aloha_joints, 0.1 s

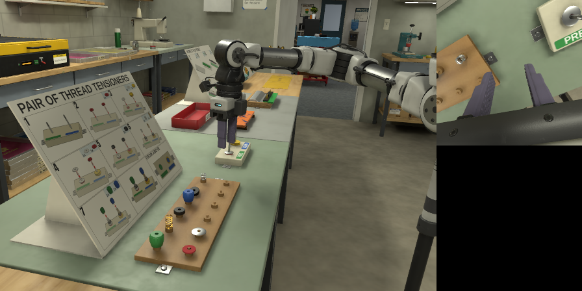R joints 78 97 -84 103 -82 94 -121, 689 -214 100, 1 -1 -100, -54 -84 0, 42. Torso joints 563. Camera 781 711 399, -7 -94 -32, -100 7 3
[1.357, 1.693, -1.463, 1.806, -1.435, 1.641, -2.116, 0.38, 0.563]

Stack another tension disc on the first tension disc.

[1.269, 1.694, -1.475, 1.837, -1.434, 1.622, -1.999, 0.38, 0.563]
